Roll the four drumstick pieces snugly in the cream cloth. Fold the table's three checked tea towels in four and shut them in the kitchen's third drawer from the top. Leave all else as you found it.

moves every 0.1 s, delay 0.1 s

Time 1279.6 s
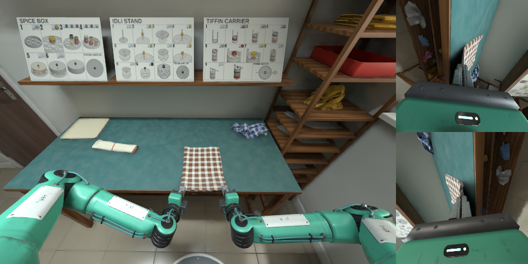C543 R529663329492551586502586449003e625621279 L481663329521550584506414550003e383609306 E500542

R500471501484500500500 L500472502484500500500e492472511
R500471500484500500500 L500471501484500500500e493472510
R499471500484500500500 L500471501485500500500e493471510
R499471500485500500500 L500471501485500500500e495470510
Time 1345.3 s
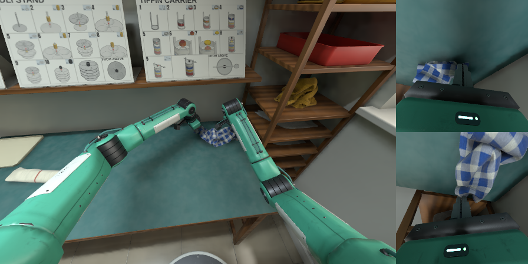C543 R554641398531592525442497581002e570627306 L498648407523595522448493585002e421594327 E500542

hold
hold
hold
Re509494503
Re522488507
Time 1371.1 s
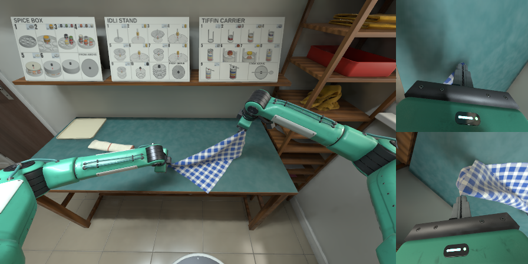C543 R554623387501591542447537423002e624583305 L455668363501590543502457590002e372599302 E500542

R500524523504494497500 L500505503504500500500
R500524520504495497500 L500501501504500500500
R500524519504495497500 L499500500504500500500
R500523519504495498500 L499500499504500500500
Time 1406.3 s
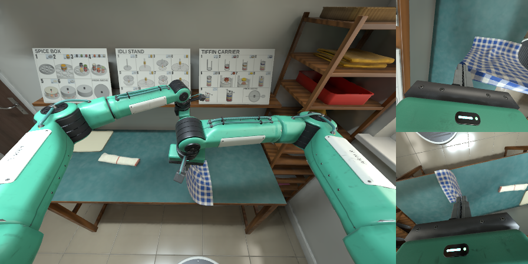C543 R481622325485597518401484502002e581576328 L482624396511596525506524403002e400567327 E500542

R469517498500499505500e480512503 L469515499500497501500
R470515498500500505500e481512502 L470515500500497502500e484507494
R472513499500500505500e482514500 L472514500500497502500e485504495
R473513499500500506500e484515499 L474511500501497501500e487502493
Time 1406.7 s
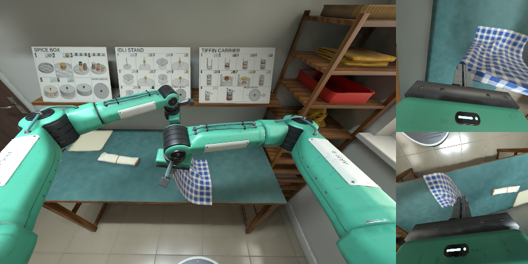C543 R470626325479596518402479501002e572580329 L471628396508596525509524403002e393567323 E500542

R474514498500500506500 L474513499501497501500
R474514498500500506500 L474512499500497501500
R474514498500500505500 L474512500500497501500
R474514499500500505500 L474512500500497502500
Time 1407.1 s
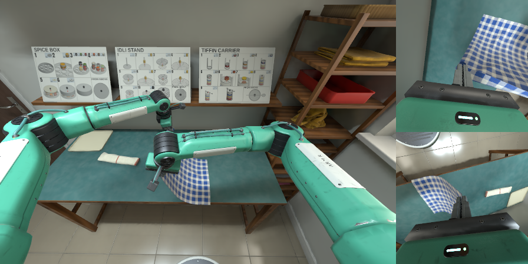C543 R459632326472594518404471502002e565586328 L460634396506597525513524404002e386570320 E500542

R476513498500500505500 L476512499
R485508498 L485507499501498501500
hold
hold
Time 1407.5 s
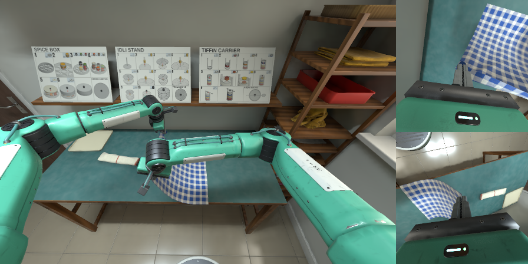C543 R451637326468593518406467502002e561590327 L452638396504597526516525404002e383572318 E500542

hold
L501499499500500500500
hold
hold
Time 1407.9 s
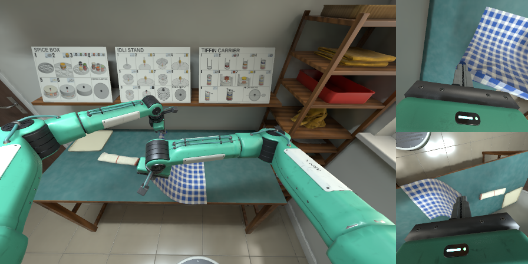C543 R450637326467593518406467502002e560590327 L451638396504597526516525404002e382572318 E500542

hold
hold
hold
hold
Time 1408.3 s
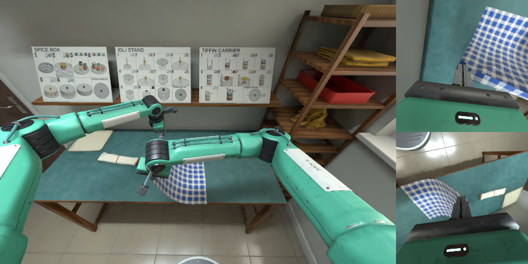C543 R450637326467593518406467502002e560590327 L451638396504597525516525404002e383572318 E500542

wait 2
R501502498 L501501499
R501508498e501507501 L501507499e503507502
R501515499e502515501 L501515499e503515502
R501521499e502522500 L501521500e503522502
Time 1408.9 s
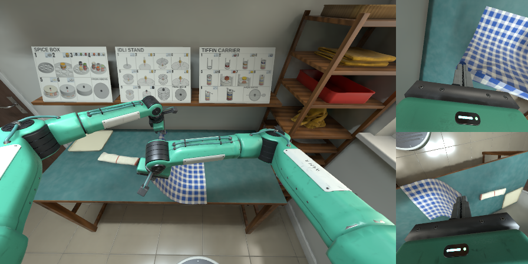C543 R450637326467593518406467502002e560590328 L451638396504597525516525404002e383572318 E500542

R501525499e502525499 L501525500e503525502
R501526499e502525499 L501526499e503526502
R501522498e502523500 L501522499e503524501
R501519498e501521500 L501519499e503522502
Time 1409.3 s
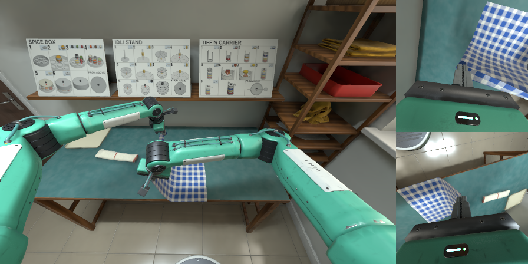C543 R450639326467593518406467502002e561591327 L451640396504597525516525404002e383573318 E500542

R501519498e501521500 L501519499e503522502
R501519499e502521500 L501519499e503522501
R501519499e502521500 L501518499e503521501
R501517499e502520500 L501517499e502520502
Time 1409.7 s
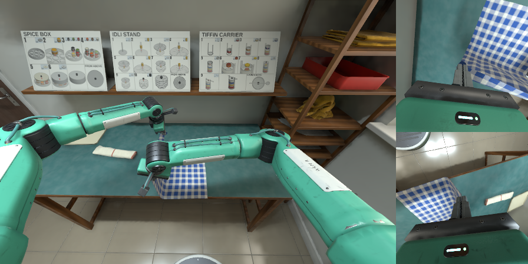C543 R450639326467593518406467502002e561591327 L451640396504597525516525404002e383573318 E500542

R501518498e501520500 L501518499e502521502
R501518498e501520500 L501518499e503522502
R501517498e501519500 L501516499e502520502
R501512499e501516501 L501511499e502517502
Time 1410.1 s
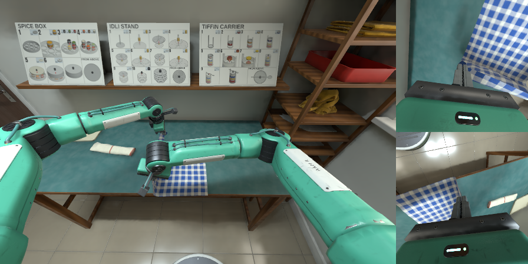C543 R450638326467593518406467502002e560591327 L451640396504597525516525404002e383573318 E500542

L501505499
hold
hold
R501500498 L501499499
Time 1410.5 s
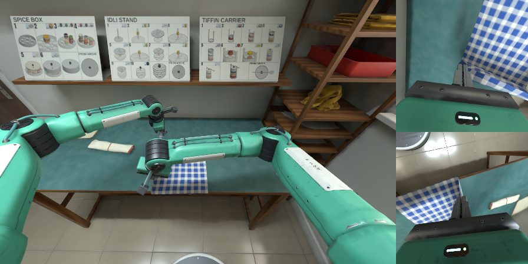C543 R450636326468593518406467502002e560589328 L452638396504597526516525404002e383571318 E500542

hold
hold
hold
hold
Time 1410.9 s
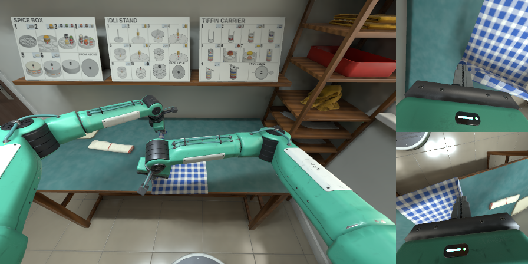C543 R450637326468593518406467502002e560589328 L451638396504597525516525404002e383571318 E500542

hold
hold
hold
hold
R510499499500501503500 L508500501500499501500
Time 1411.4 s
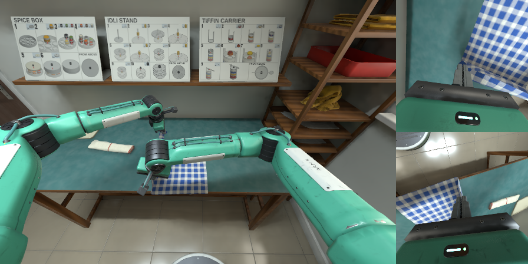C543 R450637326468593518406467502002e560589328 L452638396504597526516525404002e383571318 E500542

R519499500500501505500 L516500502500498502500
R525499501500502506500 L522500503501497502500
R524500501500502506500 L521500503501497502500
R523503500500501505500 L521503502
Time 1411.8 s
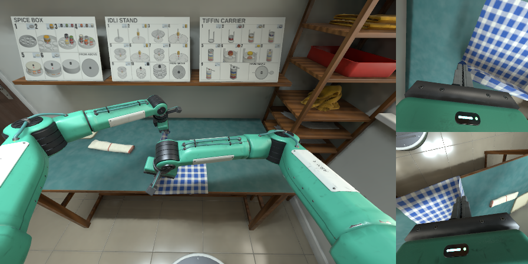C543 R458637327462590519408460504002e572592326 L458638397501597526518525405002e389571322 E500542

R523505499500500504500 L522506501
R524507499500500503500e530504493 L523507501e521504509
R524507499500500503500 L524507501e521503509
R524507499500500503500 L524506501
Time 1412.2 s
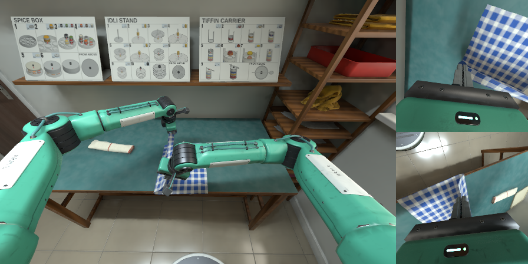C543 R467639327457588520411455504002e585594323 L467641398500597525519525405002e397573325 E500542

R523507499500500503500 L524507501
R522510499499500502500 L523510501
R522513499499500502500 L522513501500500500500
R521515499 L521514501
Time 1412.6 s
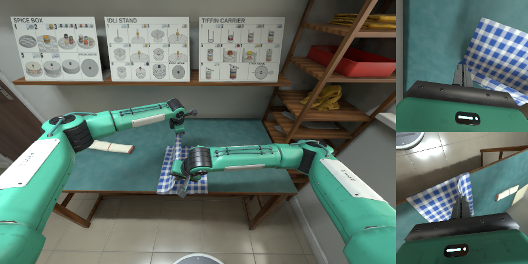C543 R478644327453586520413452505002e596597317 L477646398500597525519525405002e405576328 E500542

R521515499500499501500 L521514501
R521514498500499501500 L521514501500500499500e523509505
R522515499500500501500 L521514501e524507505
R521515499500500501500 L521514501500500500500
